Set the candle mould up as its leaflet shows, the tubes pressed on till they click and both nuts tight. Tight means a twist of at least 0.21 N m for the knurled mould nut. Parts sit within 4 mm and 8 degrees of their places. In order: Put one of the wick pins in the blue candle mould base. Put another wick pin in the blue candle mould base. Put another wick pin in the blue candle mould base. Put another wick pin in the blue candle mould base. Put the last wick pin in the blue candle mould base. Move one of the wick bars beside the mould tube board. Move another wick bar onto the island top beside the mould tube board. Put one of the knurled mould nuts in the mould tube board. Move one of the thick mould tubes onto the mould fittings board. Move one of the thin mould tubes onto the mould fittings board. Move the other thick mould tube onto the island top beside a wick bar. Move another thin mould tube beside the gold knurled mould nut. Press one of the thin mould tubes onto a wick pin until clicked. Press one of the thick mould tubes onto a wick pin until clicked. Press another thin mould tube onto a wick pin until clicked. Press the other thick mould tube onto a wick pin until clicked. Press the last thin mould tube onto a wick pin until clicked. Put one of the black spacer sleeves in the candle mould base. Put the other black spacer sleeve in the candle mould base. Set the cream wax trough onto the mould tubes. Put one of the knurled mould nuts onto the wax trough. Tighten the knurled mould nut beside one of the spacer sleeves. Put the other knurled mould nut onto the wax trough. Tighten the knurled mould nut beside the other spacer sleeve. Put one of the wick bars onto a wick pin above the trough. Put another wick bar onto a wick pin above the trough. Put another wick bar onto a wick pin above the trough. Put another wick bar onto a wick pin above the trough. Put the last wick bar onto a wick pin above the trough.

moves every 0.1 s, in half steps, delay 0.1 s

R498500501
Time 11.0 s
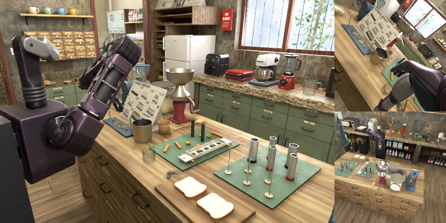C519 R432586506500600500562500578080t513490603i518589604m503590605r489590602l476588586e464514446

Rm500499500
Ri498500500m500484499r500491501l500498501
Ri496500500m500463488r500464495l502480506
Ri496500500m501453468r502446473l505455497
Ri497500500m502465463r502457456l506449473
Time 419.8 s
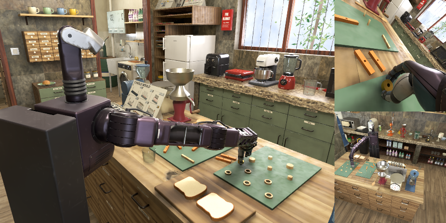C519 R588648501500600500530500595025t512519604i520557606m506558605r491534556l482533550e537584436

Rt500501500i500498500m500499500
Rt501506499i499497499m500498499r500500499
Rt501511498i499496498m499496498r500500497l500500498
Rt501513497i499494498m499495498l501500498
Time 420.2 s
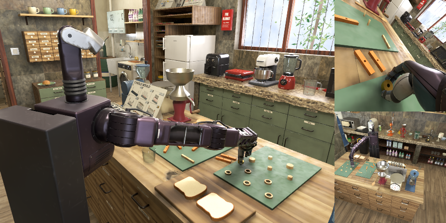C519 R588648501500600500530500595022t512520605i520554606m506555606r491534556l482533550e537584436

hold
Rt501512497i499493498m500494498r500500498l501501498
Rr500500498
Rr500500498l500500498
hold
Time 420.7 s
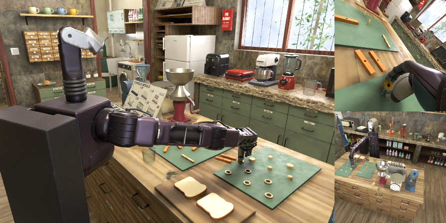C519 R588648501500600500530500595020t512521604i520554605m505555605r492534552l482534546e537584436

R497492498r500500498l500500498
R497468498
R497438498
R497404498r500501498l500501498
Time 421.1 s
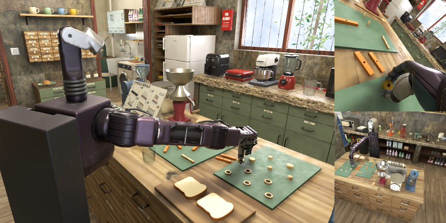C519 R588645501500600500530500595020t512521604i520554605m505555605r492534550l482534545e537583435

R497382498e520428465
R496368500
R496366500
R496372500498500499500
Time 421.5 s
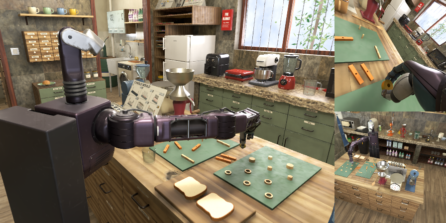C519 R588623501500600501530499595020t512521604i520554605m505555605r492534548l482535543e541570428

R497382498t500512497r500501499
R497402498
R497428498
R496460500
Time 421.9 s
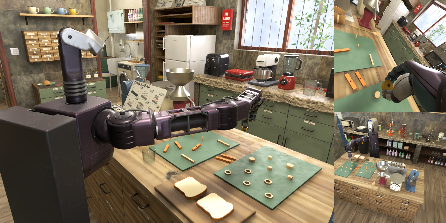C519 R588602501500600500530500595020t512521604i520553605m505555605r492535547l482535543e542560426

R496484500
R496496500
hold
hold
B500501500
